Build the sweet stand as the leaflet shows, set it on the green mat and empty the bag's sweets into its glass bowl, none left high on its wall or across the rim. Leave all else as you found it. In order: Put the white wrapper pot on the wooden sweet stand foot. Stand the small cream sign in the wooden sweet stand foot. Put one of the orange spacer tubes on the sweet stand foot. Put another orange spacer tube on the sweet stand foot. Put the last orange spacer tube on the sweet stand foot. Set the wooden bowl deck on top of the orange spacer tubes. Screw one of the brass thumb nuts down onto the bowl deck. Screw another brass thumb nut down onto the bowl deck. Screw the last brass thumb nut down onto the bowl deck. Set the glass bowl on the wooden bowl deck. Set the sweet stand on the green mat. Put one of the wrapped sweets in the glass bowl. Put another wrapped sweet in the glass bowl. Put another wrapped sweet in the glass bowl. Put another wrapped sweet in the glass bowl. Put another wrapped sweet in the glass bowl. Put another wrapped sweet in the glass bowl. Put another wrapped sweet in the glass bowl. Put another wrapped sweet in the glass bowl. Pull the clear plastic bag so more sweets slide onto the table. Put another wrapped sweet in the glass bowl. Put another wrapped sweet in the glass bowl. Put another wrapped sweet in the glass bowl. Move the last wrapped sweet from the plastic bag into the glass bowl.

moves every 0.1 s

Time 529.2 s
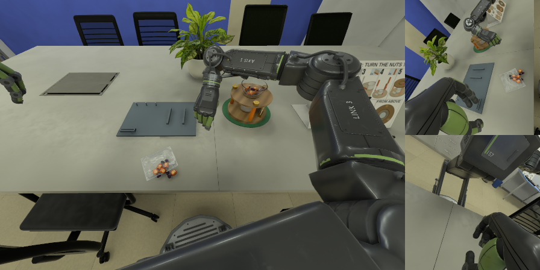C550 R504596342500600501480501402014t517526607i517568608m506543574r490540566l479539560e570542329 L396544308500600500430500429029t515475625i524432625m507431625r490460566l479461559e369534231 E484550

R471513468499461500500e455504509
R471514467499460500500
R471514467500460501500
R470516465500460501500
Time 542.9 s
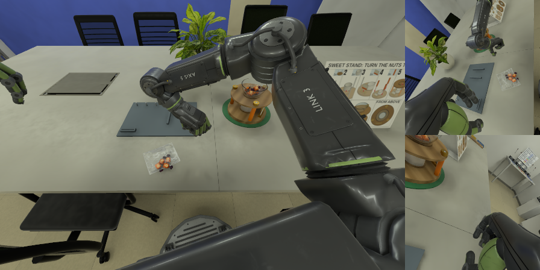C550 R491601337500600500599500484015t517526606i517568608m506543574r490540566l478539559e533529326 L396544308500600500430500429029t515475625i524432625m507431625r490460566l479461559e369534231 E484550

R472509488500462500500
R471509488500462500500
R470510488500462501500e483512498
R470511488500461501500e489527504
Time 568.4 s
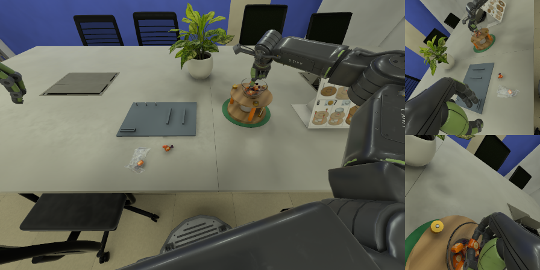C550 R558589403500600500537500593007t517531607i518562607m506544567r490541559l478540554e594539317 L396544308500600500430500429029t515475625i524432625m507431625r490460566l479461559e368534231 E484550

R499499499
hold
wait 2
Rt500501499i500499499
Rt501500500i500499500
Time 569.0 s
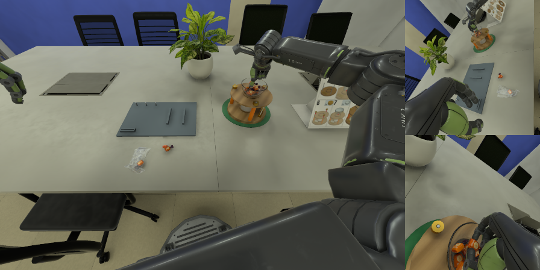C550 R557589403500600500537500593007t517531607i518562607m506544567r490541559l478540554e594539317 L396544308500600500430500429029t515475625i524432625m507431625r490460566l479461559e368534231 E484550

Rt500498500i500502500
Rt500495500i500504500
Ri499505500
Rm500500502r500500501l500500501
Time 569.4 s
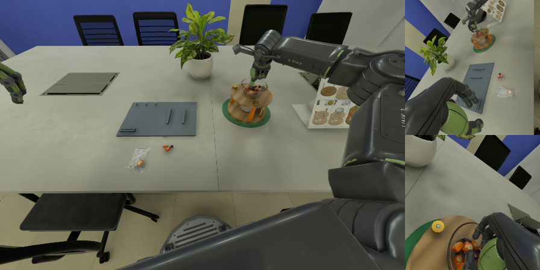C550 R557589403500600500537500593013t518527607i518566607m506544567r490541559l478540554e594539317 L396544308500600500430500429029t515475625i524432625m507431625r490460566l479461559e368534231 E484550

Rm500500504r500500503l500499502
Rm500500505r500500504l501499504
R500493499m500500505l501499503
R500483499l501499502
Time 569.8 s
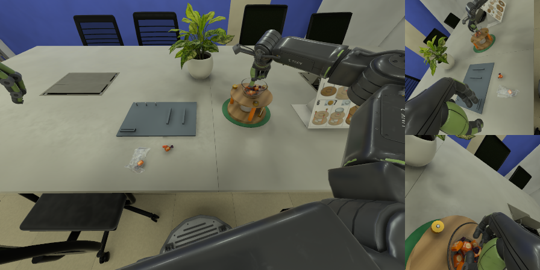C550 R558588403500600500537500593014t518526607i517567608m506544572r490541563l479539558e594539317 L396544308500600500430500429029t515475625i524432625m507431625r490460566l479461559e368534231 E484550

R496477496500499500500r500500502l500500502
R490478492m500500501
R478486484500498500500r500500502
R461496474500496500500r500499501
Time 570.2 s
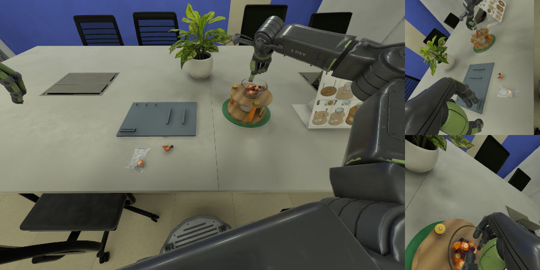C550 R554580401500600500536500593015t518526607i517568608m506543574r490541565l479539559e593536317 L396544308500600500430500429029t515475625i524432625m507431625r490460566l479461559e368534231 E484550

R449505466500494500500
R444510462500494500500e488495506
R443514461499493500500e483495509
R444515462499493500500e479497511
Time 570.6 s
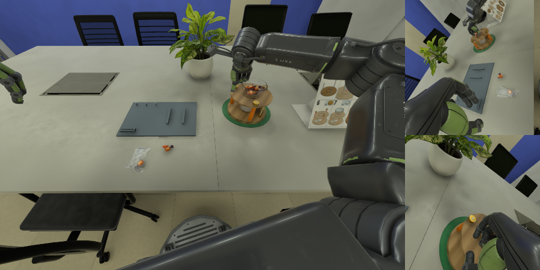C550 R530584385500600501527499596015t518526607i517568608m506543574r490540566l479539560e588534319 L396544308500600500430500429029t515475625i524432625m507431625r490460566l479461559e369534231 E484550

R444517462499493500500e474499513
R444518462500492501500e469501514
R444518462500492501500e466501514
R445519462499492500500e461502514
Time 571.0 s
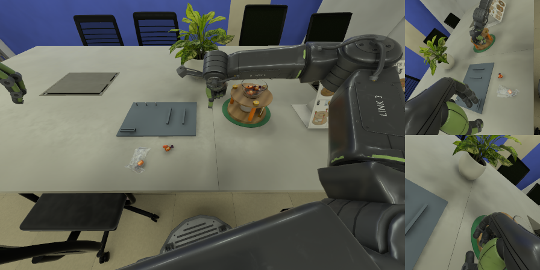C550 R505592369500600501516499599015t518526607i517568608m506543574r490540566l479539560e576534325 L396544308500600500430500429029t515475625i524432625m507431625r490460566l479461559e369534231 E484550

R445520462499492500500e456504513
R446522462500492501500e454508511
R446523462500492501500e449509508
R447524463500493500500
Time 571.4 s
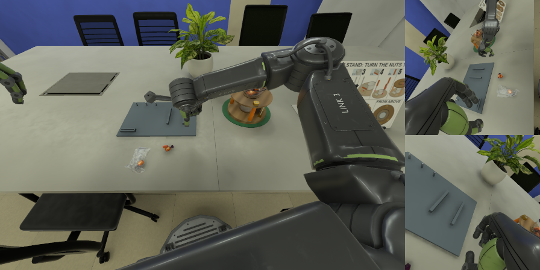C550 R481602352500600500504500600015t518526607i517568608m506543574r490540566l479539560e555537330 L396544308500600500430500429029t515475625i524432625m507431625r490460566l479461559e369534231 E484550

R450525465500494500500
R454526468500494501500
R464525475500495501500
R476523482500497501500
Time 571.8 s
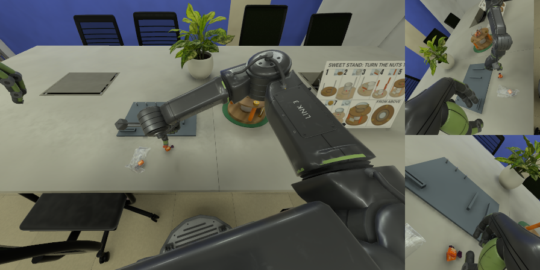C550 R462613339501600500496500600015t518526607i517568608m506543574r490540566l479539560e535543330 L396544308500600500430500429029t515475625i524432625m507431625r490460566l479461559e369534231 E484550

R487516490
R496507496500499501500
hold
R502499500500500500500
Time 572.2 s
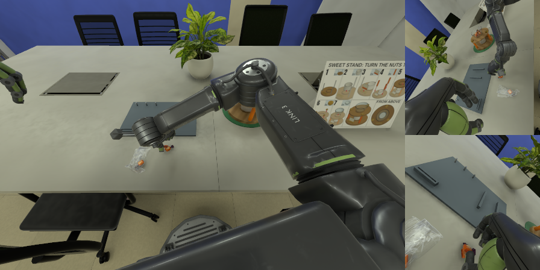C550 R458618337500600500494500600015t518526607i517568608m506543574r490540566l479539560e531546329 L396544309500600500430500429029t515475625i524432625m507431625r490460566l479461559e369534231 E484550

hold
hold
hold
hold
R502498500
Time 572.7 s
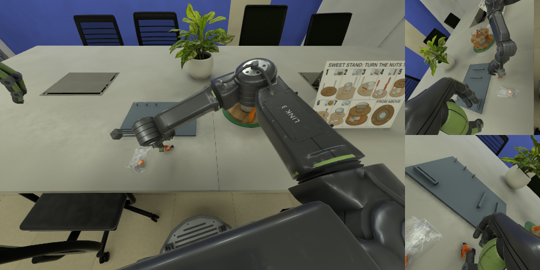C550 R458618337500600500494500600015t518526607i517568608m506543574r490540566l479539560e531546329 L396544309500600500430500429029t515475625i524432625m507431625r490460566l479461559e369534231 E484550

hold
hold
hold
R502507499500503500500t499497500i499503500
R503515498500505500500
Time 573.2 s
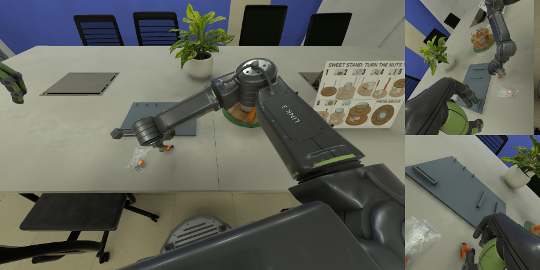C550 R458619337500600500496500600015t517526607i517568608m506543574r490540566l479539560e530547329 L396544309500600500430500429029t515475625i524432625m507431625r490460566l479461559e369534231 E484550

R502517498500504500500i500502500
R501513498
R501507499
hold
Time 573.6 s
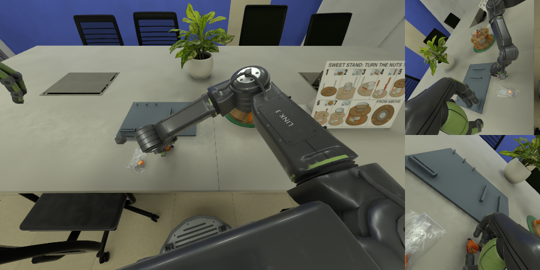C550 R459625336500600500500500600019t517523607i517570608m506543574r490540566l479539560e529551329 L396544309500600500430500429029t515475625i524432625m507431625r490460566l479461559e369534231 E484550

hold
R501499499
Rt501505500i501495500
hold
Ri501495500
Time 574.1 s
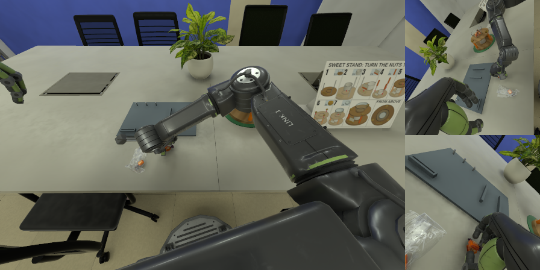C550 R459625336500600500500500600014t517526607i518567608m506543574r490540566l479539560e529551329 L396544309500600500430500429029t515475625i524432625m507431625r490460566l479461559e369534231 E484550

Rt500502500i500495500
Rt500501500i500495500
Rt500502500i500495500
Rt500503500i500495500
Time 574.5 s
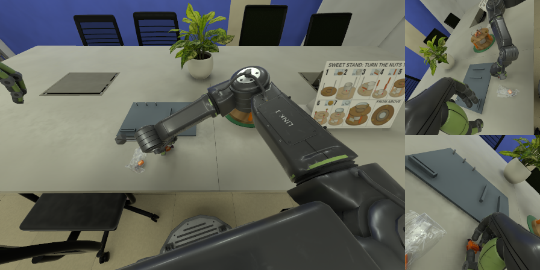C550 R459625336500600500500500600008t517529607i518561608m506543574r490540566l479539560e529551329 L396544309500600500430500429029t515475625i524432625m507431625r490460566l479461559e369534231 E484550

Rt500504500i501495500
Rt500501499i500498499
Rt500502498i500497498m500500497r500501498l500500497
Ri500497497r500500497
